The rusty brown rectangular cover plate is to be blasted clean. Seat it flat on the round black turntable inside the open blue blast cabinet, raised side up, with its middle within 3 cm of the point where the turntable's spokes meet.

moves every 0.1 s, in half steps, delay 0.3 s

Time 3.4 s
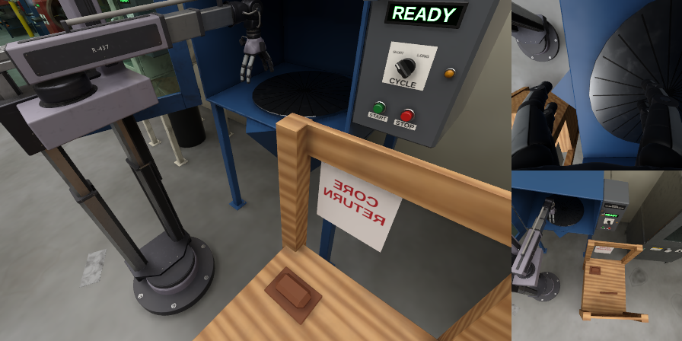C541 R490604533500600500570500571126t518426647i518574647m482574647r482426647e470543519

hold
R500500492499500498500t500506500i500494500m500494500r500506500
R501500480493502494500t500512500i500489500m500489500r500511500
R501498457487504488500t500511500i500489500m500489500r500511500
R502496432482506483500t500509499i500490499m500490499r500510499
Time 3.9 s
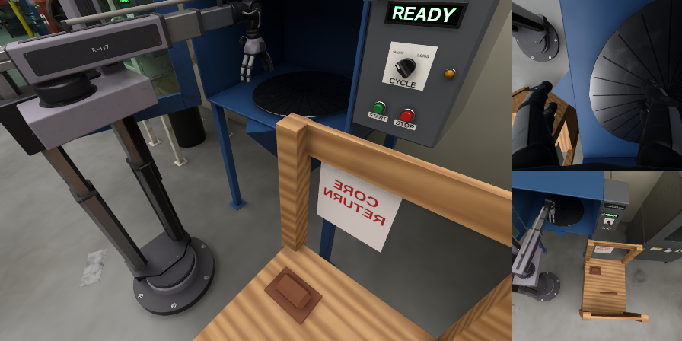C541 R491604532501600499570500571124t518430647i518570647m482570647r482430647e470543518

R501492411477508477500t500506500i500496500m500496500r500504500
R500486401475510477500t500505500i500496500m500496500r500504500
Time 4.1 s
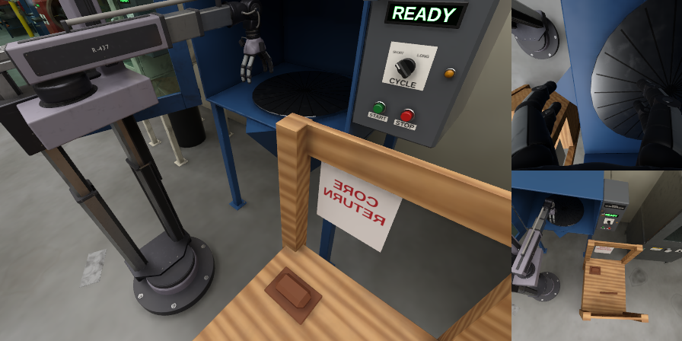C541 R491604528505600495571500570110t518437647i518563647m482563647r482437647e468543517

R497482396475510479500t500498501i500493501m500493501r500507501
R497480396476510481500t500510502i500474500m500474500r500526500
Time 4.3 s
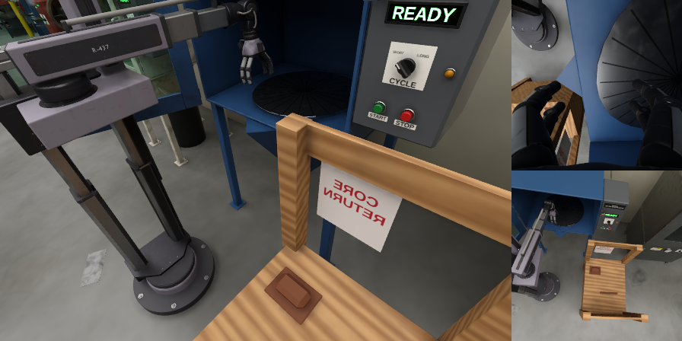C541 R491603519512598487573500568101t518442647i518559647m482559647r482441647e463543512

R495482395479512484500t500501500i500499500m500499500r500501500
R493484397483514487500t500508500i500492500m500492500r500508500
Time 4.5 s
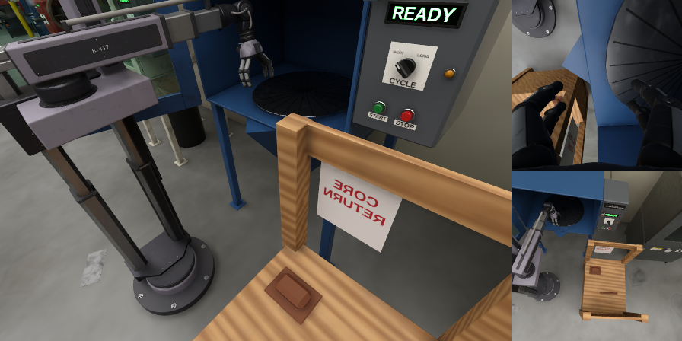C541 R491601504521595475576500565096t518442647i518554647m482554647r482446647e459543507

R491486396486514490500t500497498i500512499m500512499r500488499
R489486394488514491500
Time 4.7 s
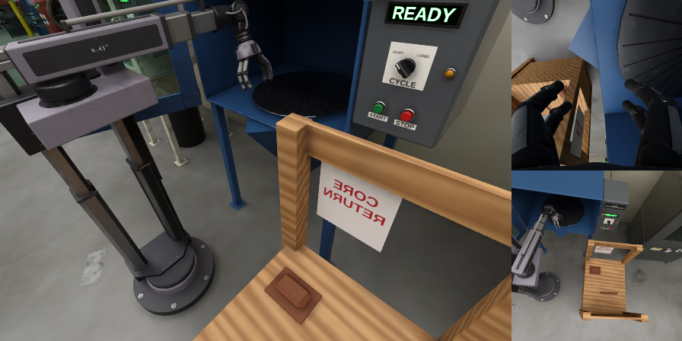C541 R491599495524592469579500562080t518448648i518544648m482544648r482456648e455543501

R487490395491514494500t500496499
R485492394493514496500
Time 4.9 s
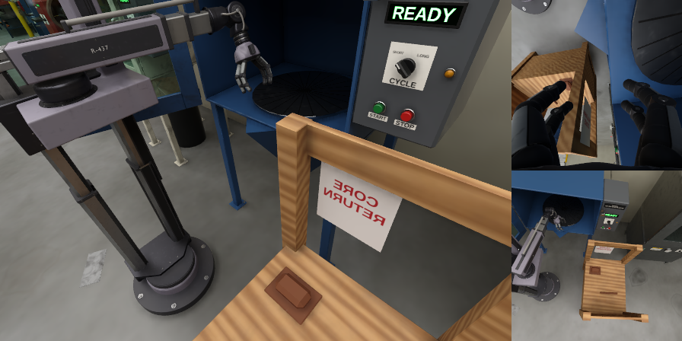C541 R490598484525590464582500558082t518448647i518547648m482547648r482453648e453543494

R484494396494516498500
R485496394496516499500
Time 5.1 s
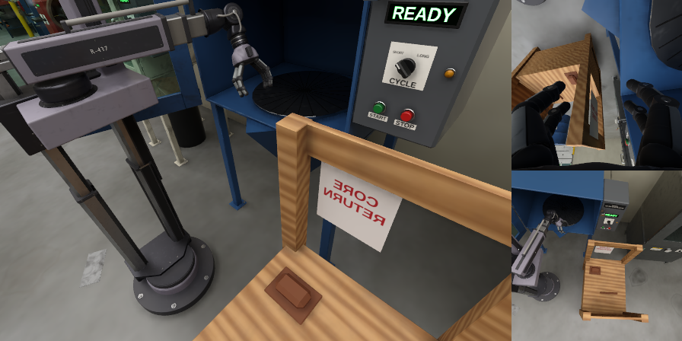C541 R488597469526587459585500552094t518445646i518555647m482555647r482445647e450543485

R485498394498516499500
R482500391498518499500
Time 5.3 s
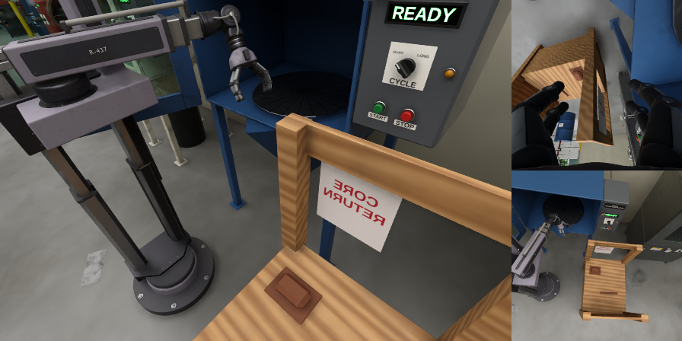C541 R486596458523587456588500547094t518445646i518555647m482555647r482445647e449543477

R482500391500518500500
R483500394500518500500
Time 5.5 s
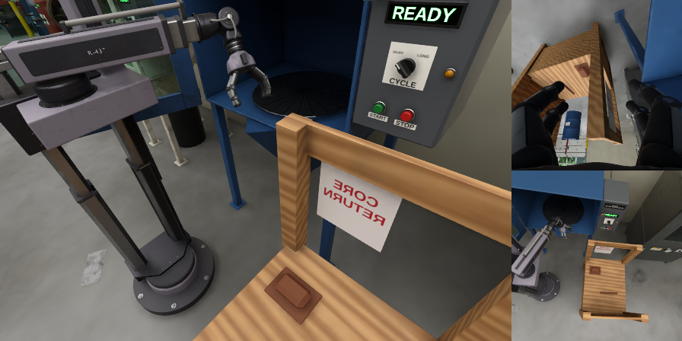C541 R485596449522587455590500543095t518445646i518555647m482555647r482445647e448543469

R483500394500518500500
R483502394500518500500
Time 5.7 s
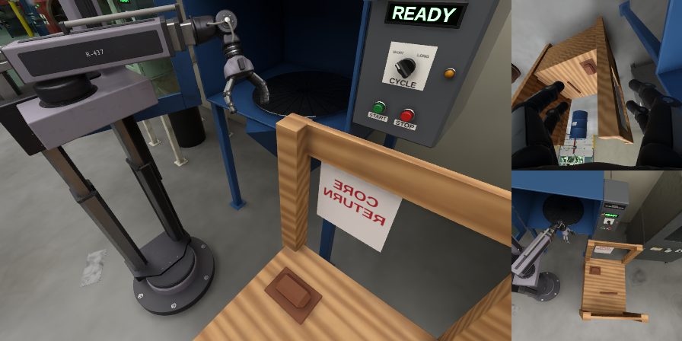C541 R483596438519587454593500537095t518445646i518555647m482555647r482445647e447543460

R484502392502516501500
R488502391501512502500
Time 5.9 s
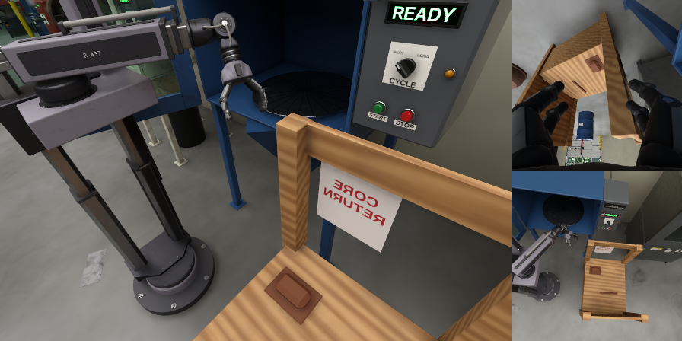C541 R481596423515587453596500529095t518445646i518555647m482555647r482445647e447543451

R493500395
R498500394
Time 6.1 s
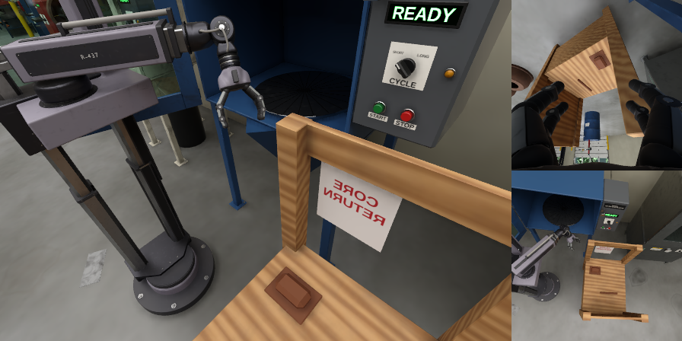C541 R479597411512588453597500524095t518445646i518555647m482555647r482445647e447543441

R502498393498494499500
R512498393499486498500
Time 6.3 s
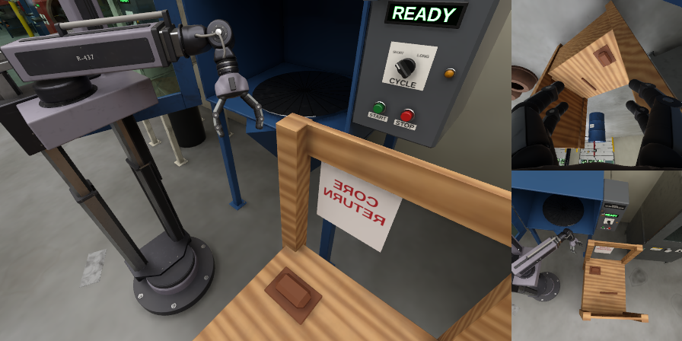C541 R478597400510588453597501522095t518445646i518555647m482555647r482445647e447543432

R528498398498480499500
R542498404496476499500
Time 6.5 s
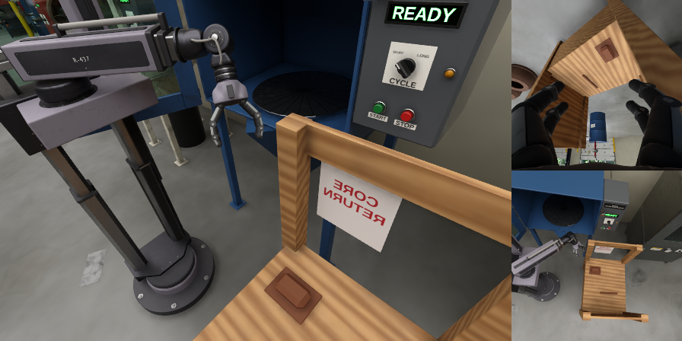C541 R479597388512588454597500525095t518445646i518555647m482555647r482445647e447543422

R554496407496472499500
R559496410496468499500
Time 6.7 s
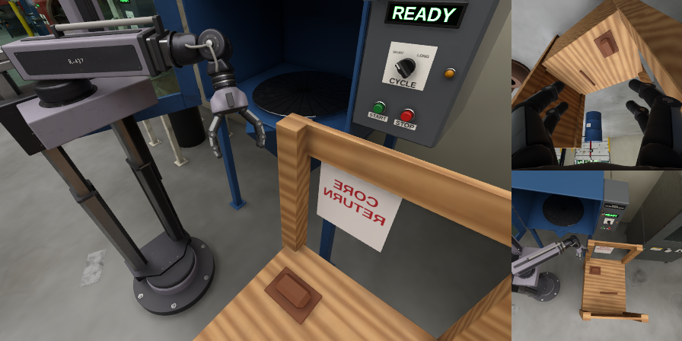C541 R481597380515588454595500531095t518445646i518555647m482555647r482445647e447543413

R565496412496466499500
R570498415497466497500
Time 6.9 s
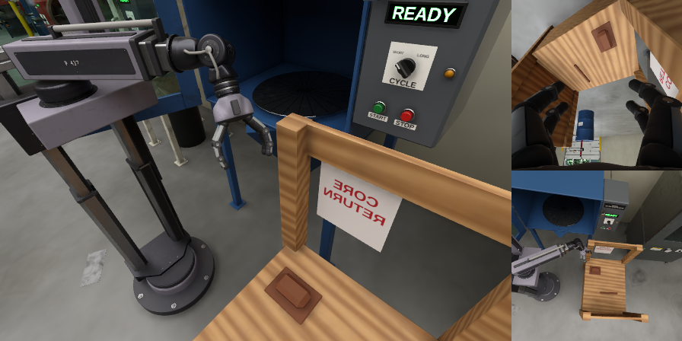C541 R487596370520587455592500540095t518445646i518555647m482555647r482445647e450543404

R568498425497468497500
R559496435499472498500
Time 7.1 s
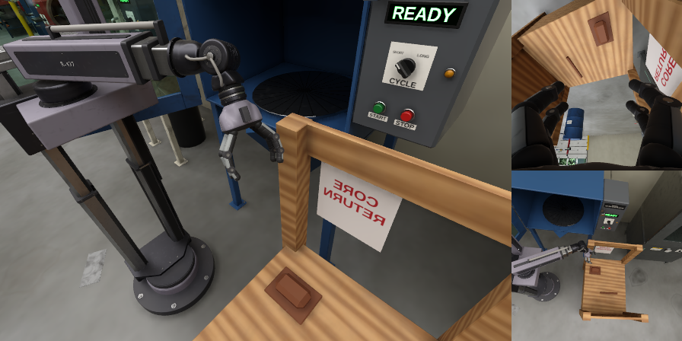C541 R494596360525587457586500551095t518445646i518555647m482555647r482445647e455543395

R547496448498476499500
R530498467498484499500
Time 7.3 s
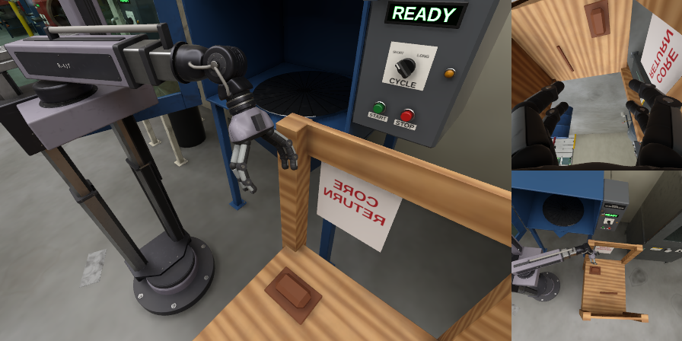C541 R501596352531586460579500561095t518445646i518555647m482555647r482445647e459543387

R514498485
R505498495499498498500
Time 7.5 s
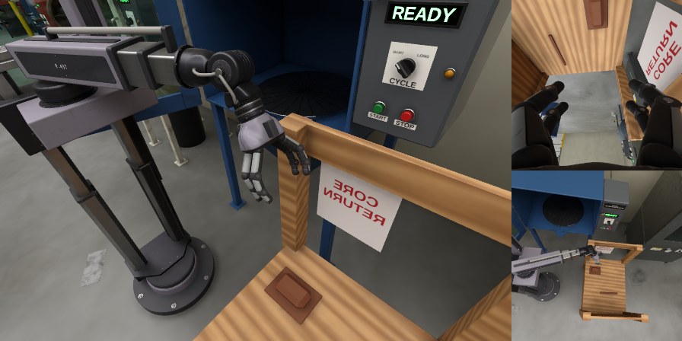C541 R507596346535586463573500568095t518445646i518555647m482555647r482445647e463543380

hold
R498500499500500500500
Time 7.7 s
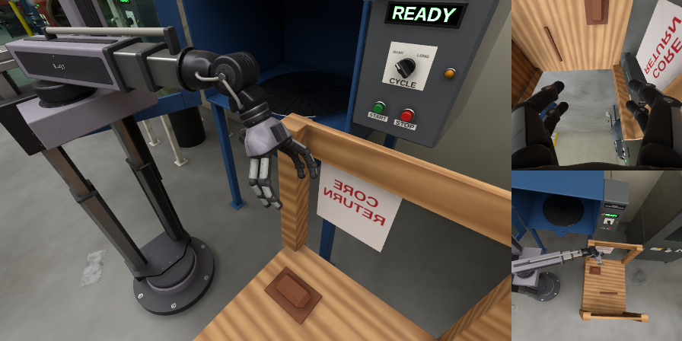C541 R509595344536586463571500571095t518445646i518555647m482555647r482445647e464543378

hold
hold
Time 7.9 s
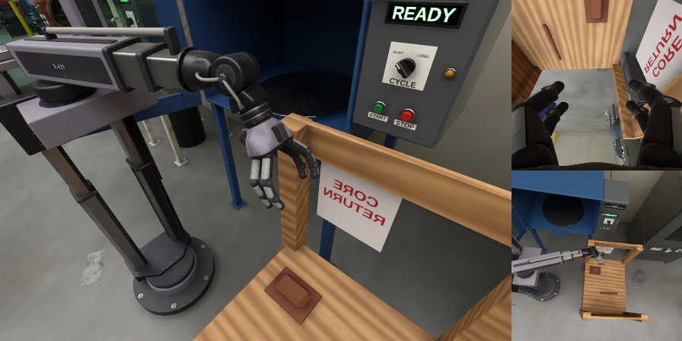C541 R509595344537585463570500571095t518445646i518555647m482555647r482445647e464543378

R500502500
R499504502
R499510502e499510502
R500516500e500516500
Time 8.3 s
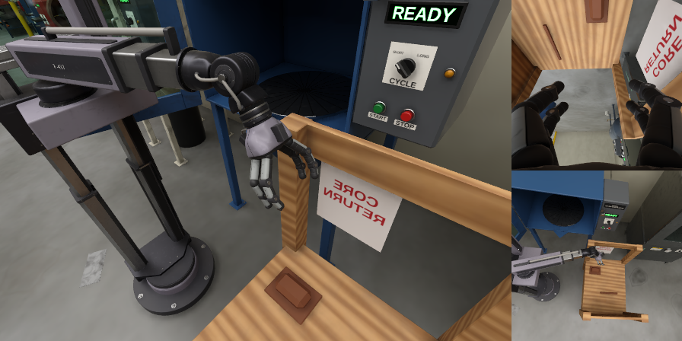C541 R509595344537585463571500571095t518445646i518555647m482555647r482445647e464543377

R501524498e500524500
R500532500e500532500
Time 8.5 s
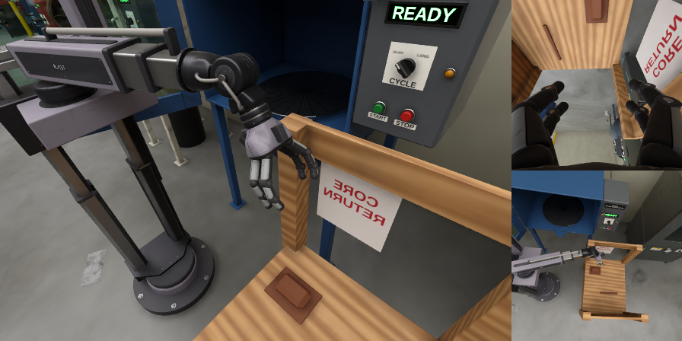C541 R509596344537585463571500571095t518445646i518555647m482555647r482445647e463544378

R500538500e500538500
R500542500e502542501
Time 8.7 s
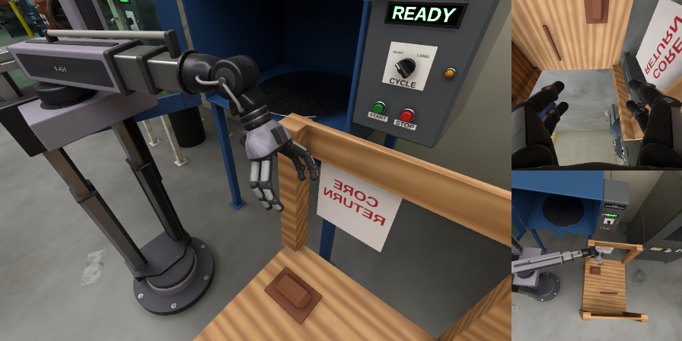C541 R509599344537585463571500571095t518445646i518555647m482555647r482445647e464546378

R500548500e502542499
R500554500e505544497
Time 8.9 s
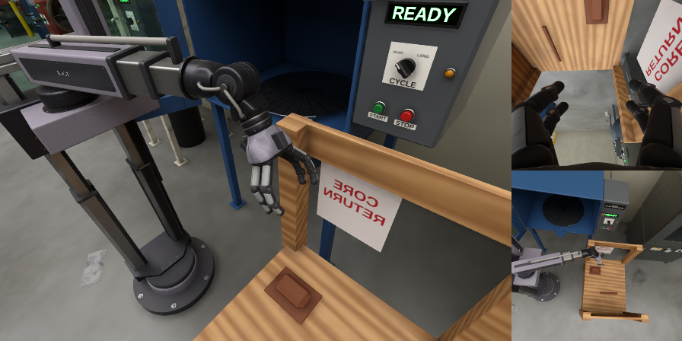C541 R509601344537585463571500571095t518445646i518555647m482555647r482445647e464550378

R500558500e505546495
R500554500e505544497
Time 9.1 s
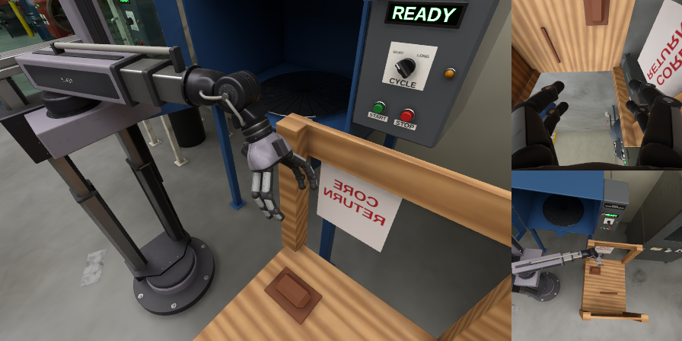C541 R509606344537585463571500571095t518445646i518555647m482555647r482445647e464555378

R500554500e502544499
R500554500e502544499
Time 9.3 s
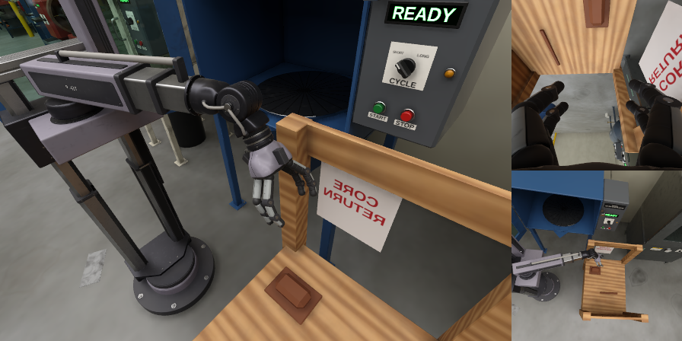C541 R509612344536586464571500571095t518445646i518555647m482555647r482445647e464560377

R502554501e502544499
R500552500e502544501
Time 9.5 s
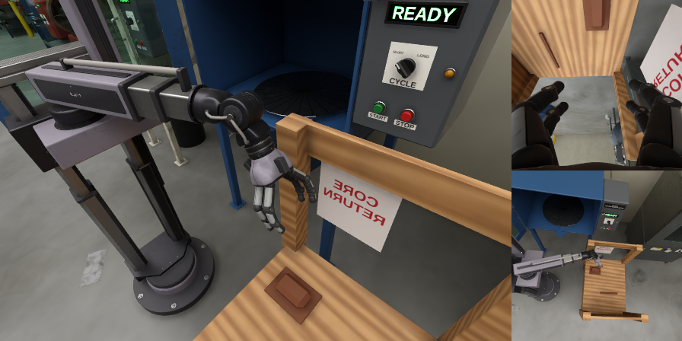C541 R509618344536586464571500571095t518445646i518555647m482555647r482445647e464565377

R500556500e502544499
R500554500e502544499
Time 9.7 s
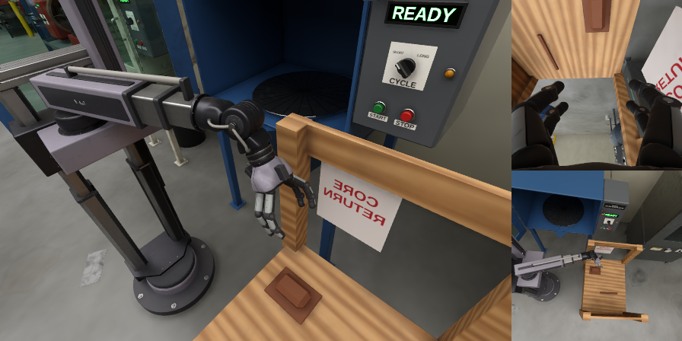C541 R509622344536586465571500571095t518445646i518555647m482555647r482445647e464570377

R500554500e502544499
R500552500e500544500
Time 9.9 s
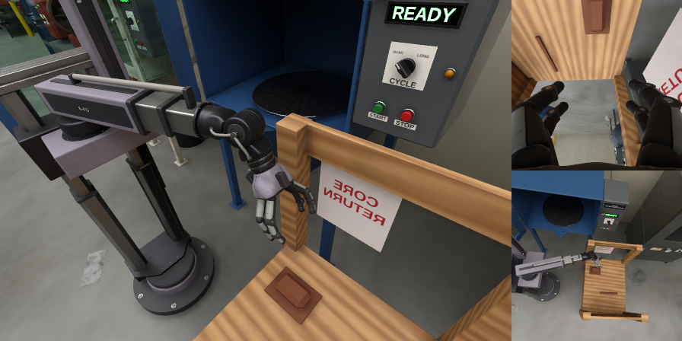C541 R509627344536586464571500571095t518445646i518555647m482555647r482445647e464575377

R500552500e500544500
R500552500e502544499
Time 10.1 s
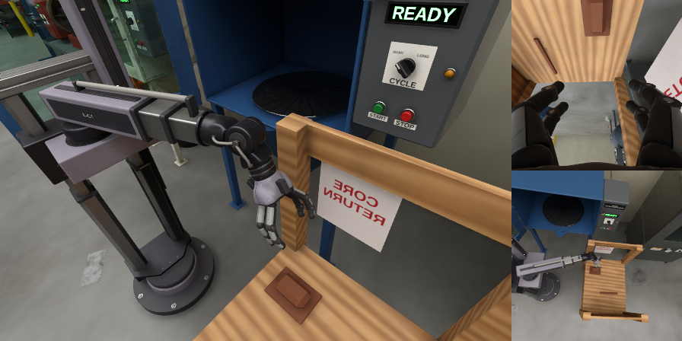C541 R509633344536586465571500571095t518445646i518555647m482555647r482445647e464580377

R500556500e502546499
R500554500e502544499
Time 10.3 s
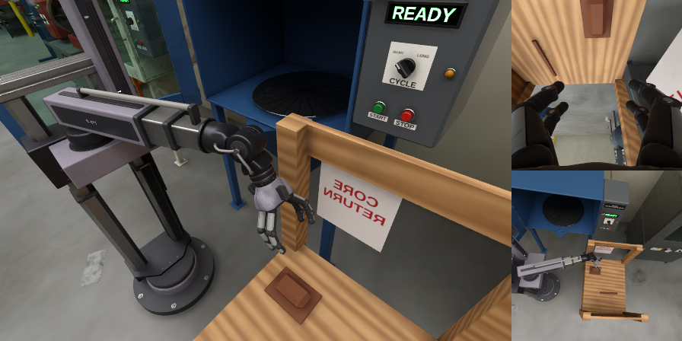C541 R509637344536586464571500571095t518445646i518555647m482555647r482445647e464585377

R500552500e500544500
R500552500e500544500
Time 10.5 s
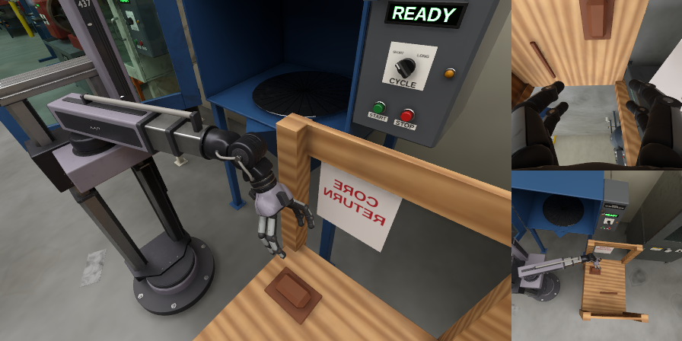C541 R509642344536586464571500571095t518445646i518555647m482555647r482445647e464590377

R500554500e502544499
R500554500e502544499
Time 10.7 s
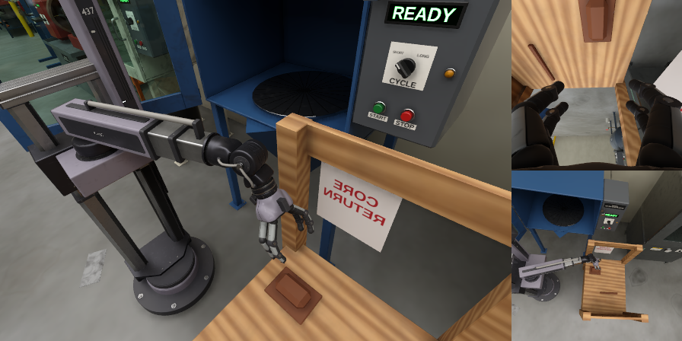C541 R509647344536586465571500571095t518445646i518555647m482555647r482445647e464595377

R500554500e502544499
R500554500e502544499
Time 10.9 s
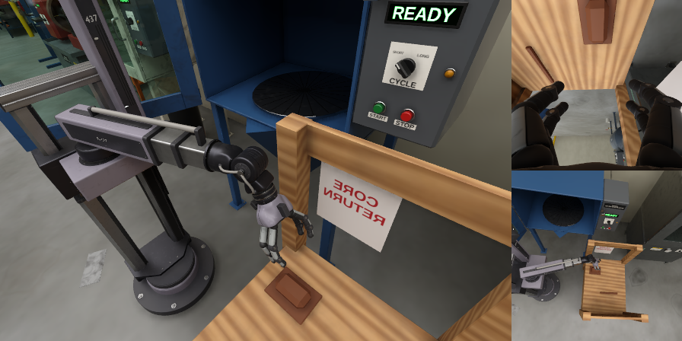C541 R509652344536586464571500571095t518445646i518555647m482555647r482445647e464600377

R500552500e500544500
R500554500e502544499
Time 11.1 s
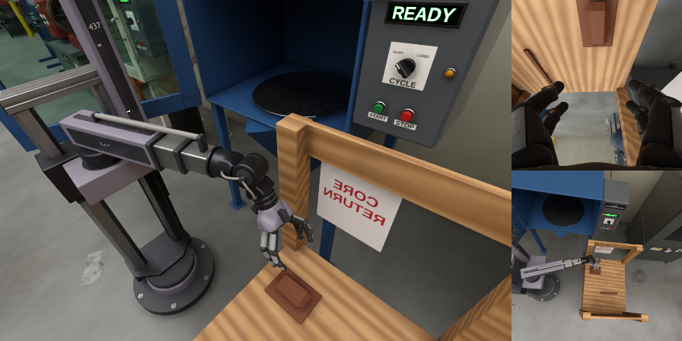C541 R509657344536586464571500571095t518445646i518555647m482555647r482445647e464605377

R500554500e502546499
R500554500e502544499
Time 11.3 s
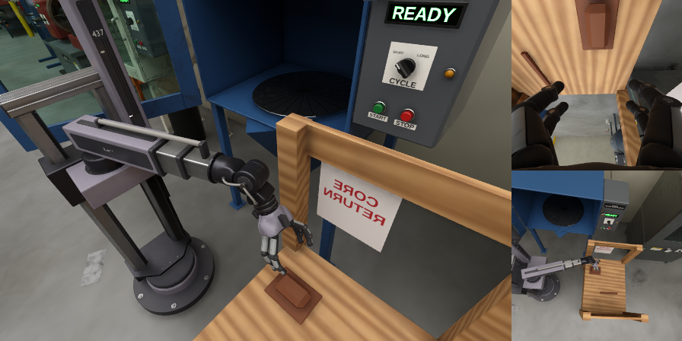C541 R509663344536586464571500571095t518445646i518555647m482555647r482445647e464610377

R500554500e502544499
R500554500e502544501
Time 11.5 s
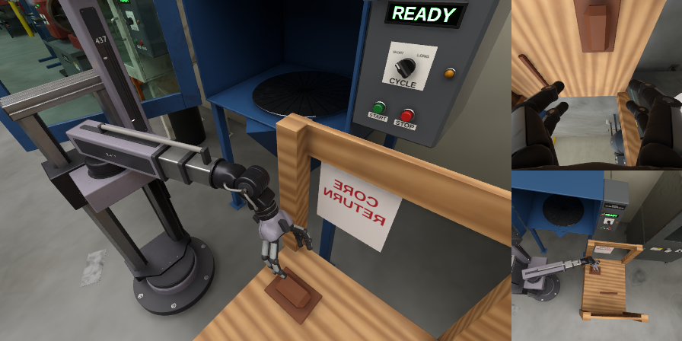C541 R509667344536586465571500571095t518445646i518555647m482555647r482445647e464615377

R500554500e502544499
R500554500e500544500
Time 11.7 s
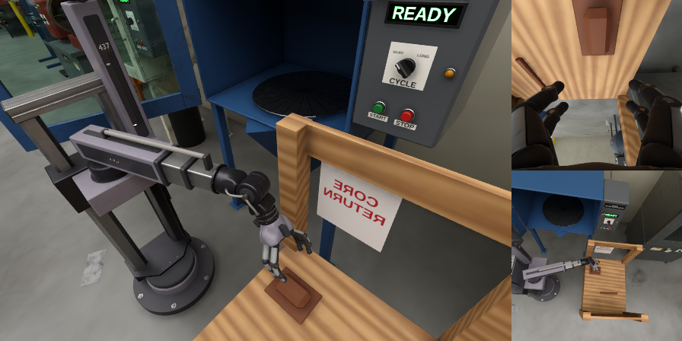C541 R509673344536586465571500571095t518445646i518555647m482555647r482445647e464620377

R500554500e502544499
R500552500e500544500
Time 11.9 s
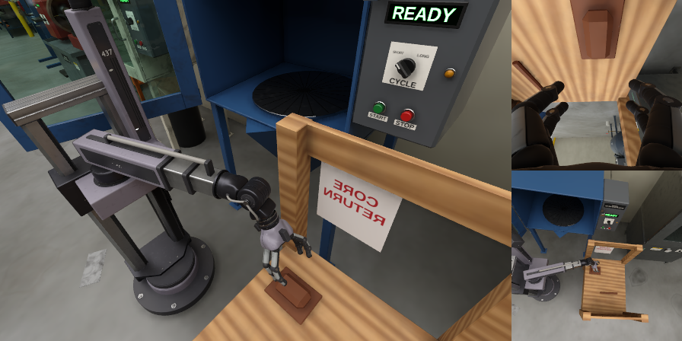C541 R509678344536586465571500571095t518445646i518555647m482555647r482445647e464625377

R500550500e499544502
R500546500e497544503
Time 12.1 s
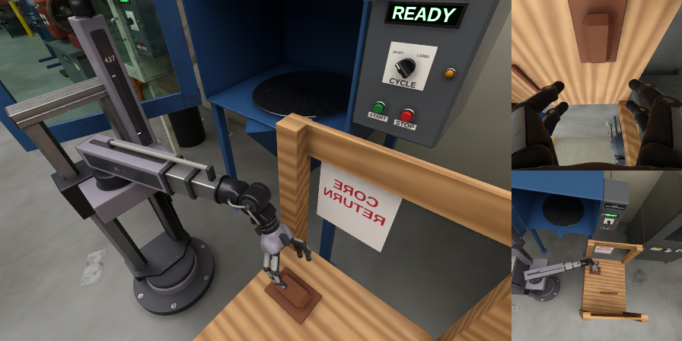C541 R509682344536586465571500571095t518445646i518555647m482555647r482445647e464630377

R500540500e495542505
R500530500e497532503
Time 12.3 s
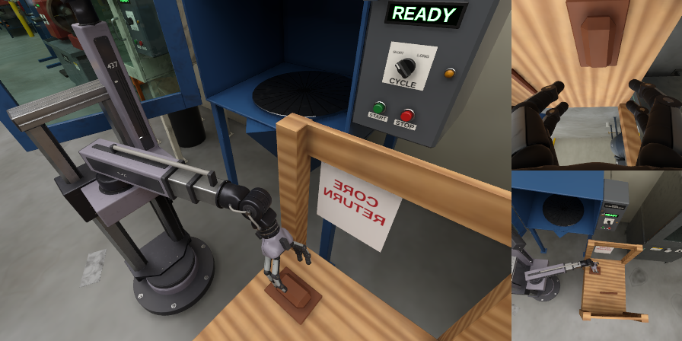C541 R509687344536586464571500571095t518445646i518555647m482555647r482445647e464635377

R500520500e500520500
R500512500e500512500
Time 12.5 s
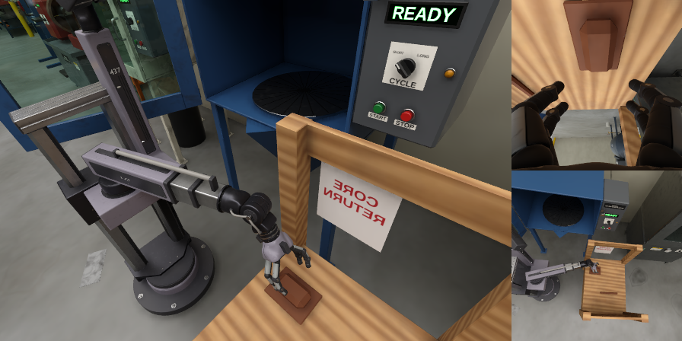C541 R509692344537586463571500571095t518445646i518555647m482555647r482445647e464640378

R500506500e500506500
hold
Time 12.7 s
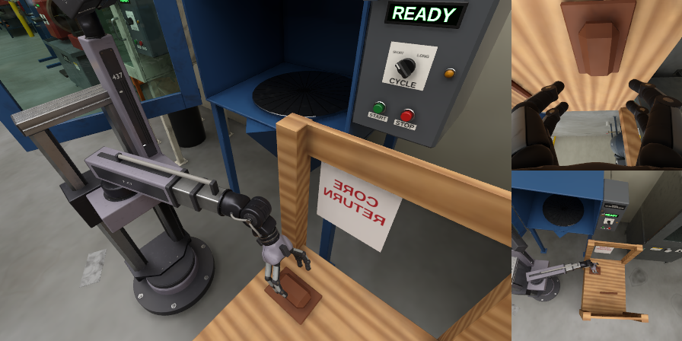C541 R509694344537585463571500571095t518445646i518555647m482555647r482445647e464642378

hold
R500502500
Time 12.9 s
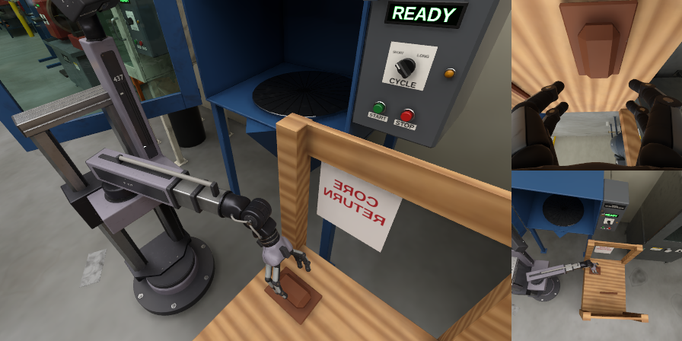C541 R509695344537585463571500571095t518445646i518555647m482555647r482445647e464643378

R500514500e500514500
R500530500e500530500
R500542500e500540500
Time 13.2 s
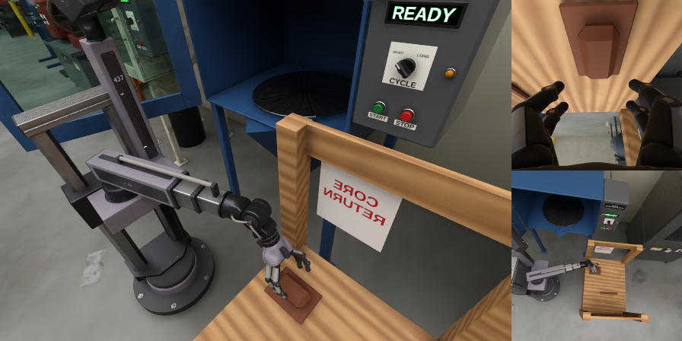C541 R509695344537585463571500571095t518445646i518555647m482555647r482445647e464643378

R500542500e500544500
R500534500e500534500
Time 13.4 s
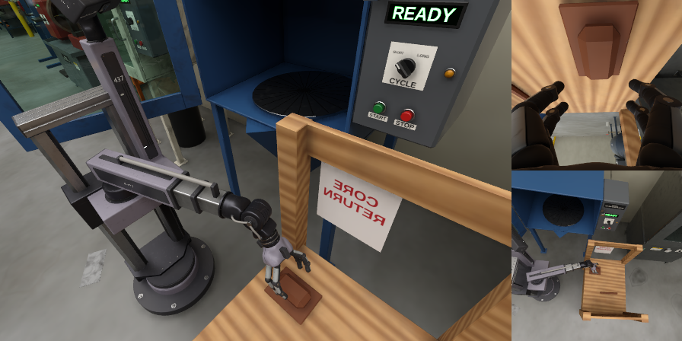C541 R509698344537585463571500571095t518445646i518555647m482555647r482445647e464646378

R500518500e500518500
R500504500
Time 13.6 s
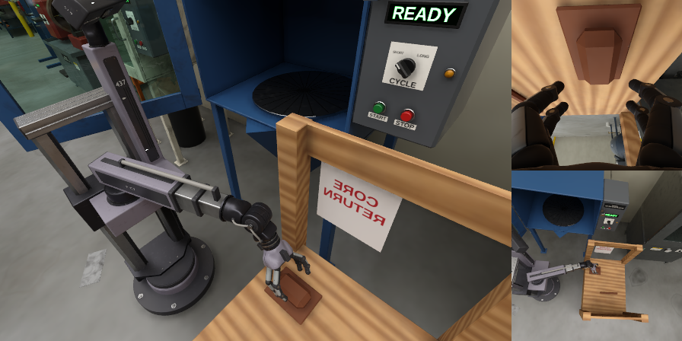C541 R509703344537585463571500571095t518445646i518555647m482555647r482445647e464650378

hold
hold
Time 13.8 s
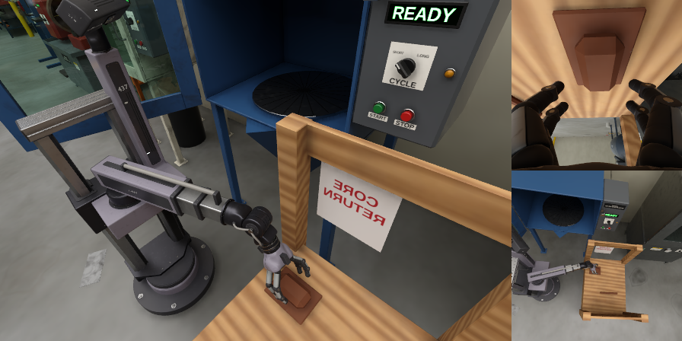C541 R509705344537585463571500571095t518445646i518555647m482555647r482445647e464653378

hold
R500504500
R500516500e500516500
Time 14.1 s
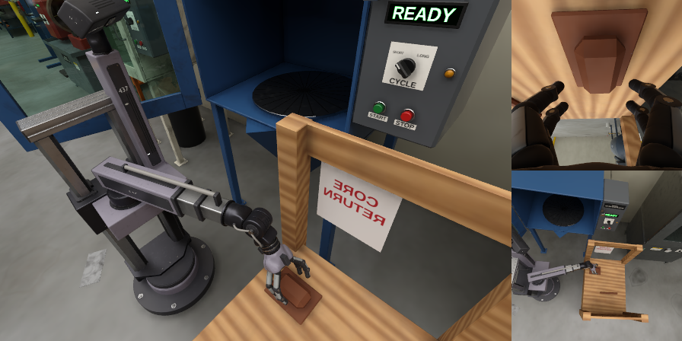C541 R509705344537585463571500571095t518445646i518555647m482555647r482445647e464653378

R500532500e500532500
R500546500e501542498
R500548500e500546500
